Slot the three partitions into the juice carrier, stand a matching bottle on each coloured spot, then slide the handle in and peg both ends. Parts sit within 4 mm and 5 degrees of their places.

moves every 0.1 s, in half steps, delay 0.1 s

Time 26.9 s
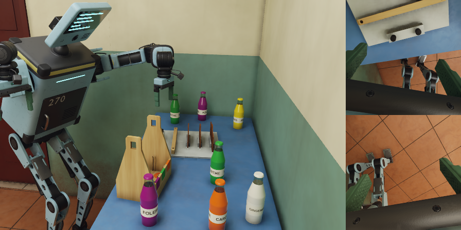C521 R358601504500600501446501416110e283560496 L489624608500600501447500415110e472574683

hold
R500502500 L500502500
Re500496498 Le500496500
L500502500
Re499488496 Le498486500
R500504500e499484496 L500506500e498482499
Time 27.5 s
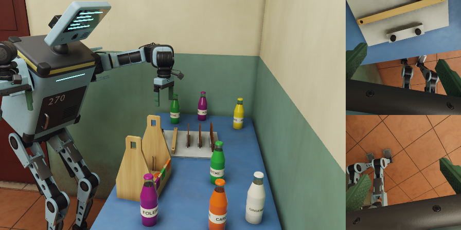C521 R358601504500600501446501416110e283559496 L489624608500600500447500415110e472573683

Re497476497 Le496474499
Re499476496 Le496478499
Re498470499 Le493470498
R500502498e498464499 Le493470498
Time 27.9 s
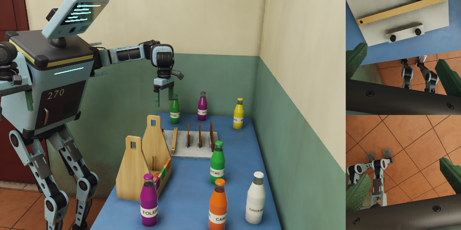C521 R358601504500600501446501416110e282555495 L489624608500600501447500415110e471568683

Re498460500 Le491470496
Re500454502 Le490468494
R502502500e502452501 Le490470492
R502500500e503450503 Le488472493
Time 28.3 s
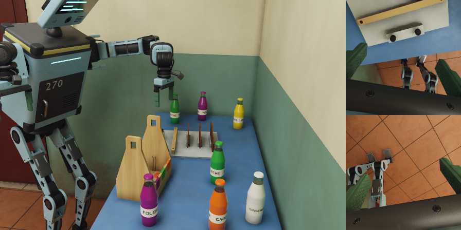C521 R358601504500600501446501416110e282546495 L489624608500600501447500415110e469562682

Re503452503 L500500500e488474493
R500500500e505458503 L500500500e488478493
R500498500e505466503 L500498500e490482494
R500496500e503476503 L500498500e493488496
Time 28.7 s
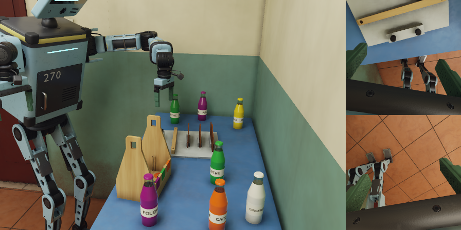C521 R358601504500600501446501416110e282536496 L489624608500600501447500415110e467556680

Re500486502 L500498500e496494499
hold
hold
hold
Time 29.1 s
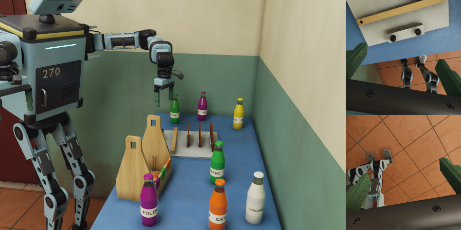C521 R358601504500600501446501416110e283532496 L489624608499600501447500415110e466554680

hold
hold
B501499500
B506496502
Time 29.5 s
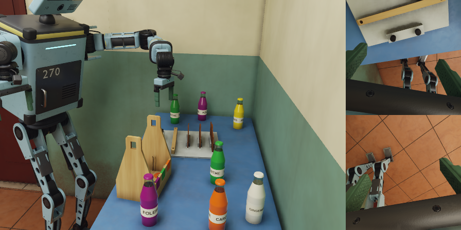C521 R358601504500600501446501416110e283532496 L489624608500600501447500415110e466554680

R502500500 B513491504
B521485507
B529479509
B536475511
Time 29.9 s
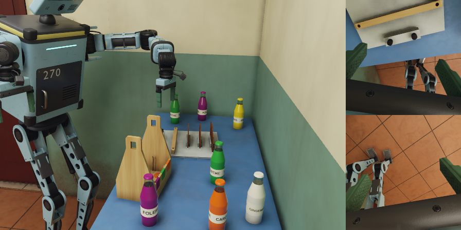C521 R363601497500600501447501415110e287532490 L492624603500600500448500414110e467554676

B541471513
B544468514
B547466515
B550465516
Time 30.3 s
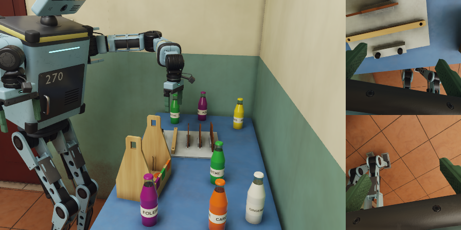C521 R377601477500600501451501413110e300532468 L501624588500600500452500412110e473554661

B550465516
B549466515
B547467515
B544469514
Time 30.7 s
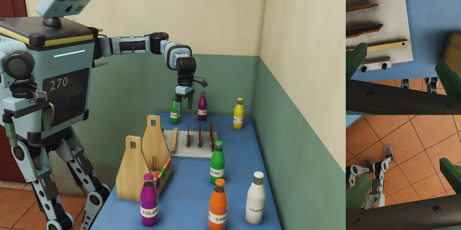C521 R395601454500600501455501411110e318532442 L514624571499600501456500410110e482554642

B539472513
B534476510
B527481508
B520486507
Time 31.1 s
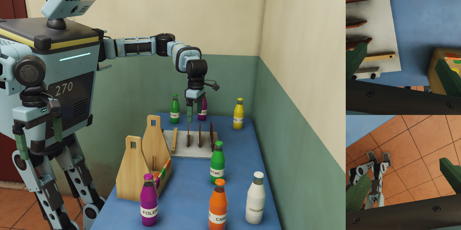C521 R409601437500600501458501409110e333532422 L523624558499600501459500409110e490554628

B512491505
B505496502
hold
hold
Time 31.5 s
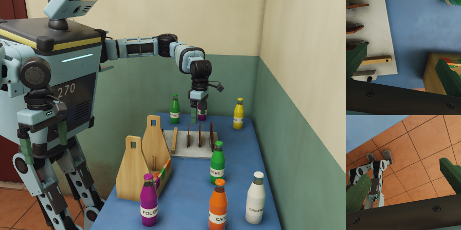C521 R413601432500600501459501409110e339532414 L526624555499600501460500408110e492554623

hold
hold
hold
hold
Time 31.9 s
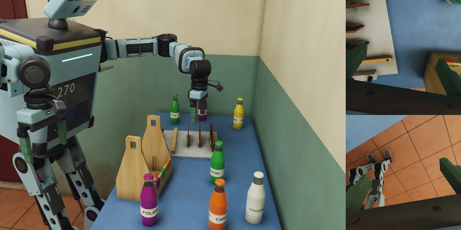C521 R413601433500600501459501409110e339532415 L526624556500600501460500408110e492554623

hold
E499501
E493508
E486517
E484518
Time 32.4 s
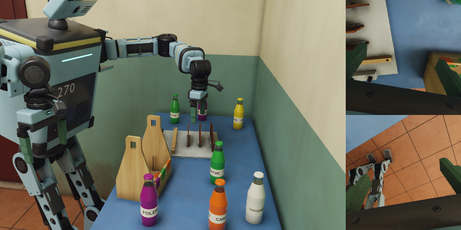C521 R413601433500600501459501409110e339532415 L526624556500600501460500408110e492554623

hold
hold
hold
hold
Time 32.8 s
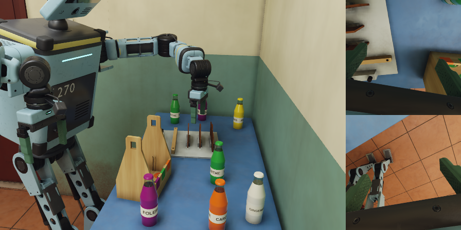C521 R413601433500600501459501409110e339532415 L526624556500600501460500408110e492554623

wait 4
R500500498500502500500
R497502494500506500500
R497502492502508498500
R496502488502512498500
R494506487502516498500
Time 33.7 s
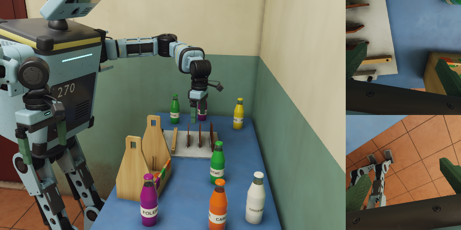C521 R412601432501600502456502410110e338534414 L526624556500600501460500408110e492554623

R494508487502518498500
R496508487504520497500
R496510487504522497500
R496514488506522497500e481546495
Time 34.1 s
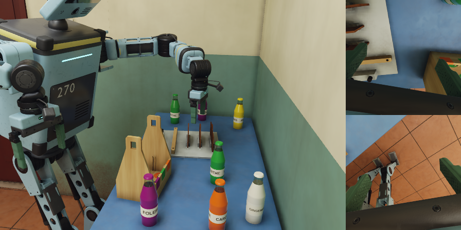C521 R411603429503600503445504417110e334539414 L526624556500600501460500408110e492554623

R500516490506522497500e489552494
R505518493506524497500e491554493
R508520497506524497500e499554496
R512520500508522499500e509554492
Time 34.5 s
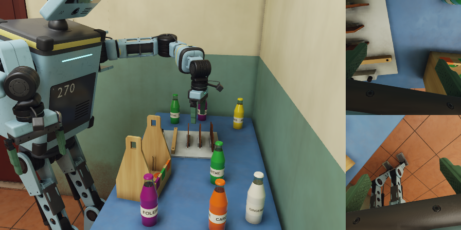C521 R411606427506600507431509428110e332549413 L526624555500600501460500408110e492554623

R519522505508522499500e517556491
R524522510506520499500e523556492 Le500498500
R531518513506518501500e531554491
R535516516504516501500e541548491
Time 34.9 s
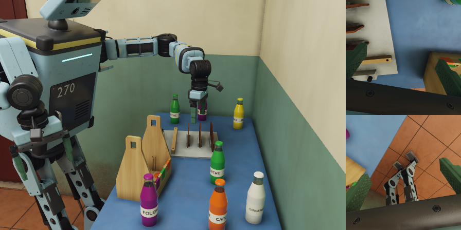C521 R415611428508599511421513441110e334561411 L526624556500600501460500408110e492554623

R538514520502514502500e547542492
R540510524500512502500e552534493
R544506523498510502500e556528493
R545502525496508503500e560520494
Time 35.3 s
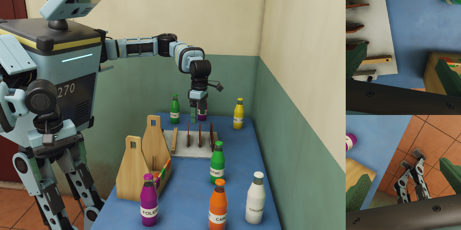C521 R424614433508599512414513450110e344571409 L526624556499600501460500408110e492554623

R545502525494506503500e562514496
R544494521492506501500e560506498
R540492522490506502500e559500498
R538492520490504502500e557494499
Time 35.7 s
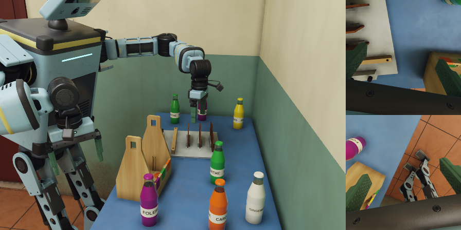C521 R433613438506600508412509454110e358574408 L526623555500600501460500408110e492554623

R535488516488504502500e555490501
R531486513488504500500e547486502
R526486512490504500500e541484503
R522488511490504500500e537486504
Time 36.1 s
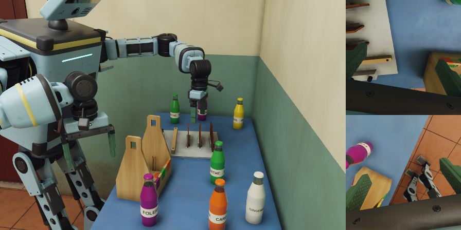C521 R441611442505600498410504456110e370572409 L526623556500600501460500408110e492554623

R520488509490502500500e533486505
R517492505492502499500e525488504
R512494502494502499500e519490503
R507496503e512494502
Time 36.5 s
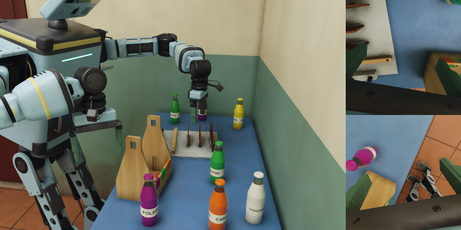C521 R445609444505599491409501458110e377569409 L526624556500600501460500408110e492554623

R502496502498500500500
hold
hold
hold
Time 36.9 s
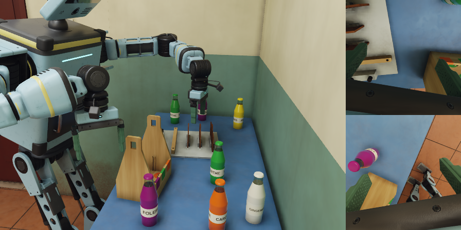C521 R446608444505599489409500458110e378568409 L526624556500600501460500408110e492554623

L506506509500506500460
L511510520500512500460
L518514537500522502460
L524518549500532502460
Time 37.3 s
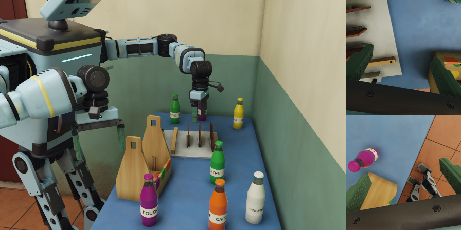C521 R446608444505599489409500458110e378568409 L527625558499600501454500411085e492555624

L529520554502536502460
L529518554502538502472
L527518552502538502500
L527520550502540502500
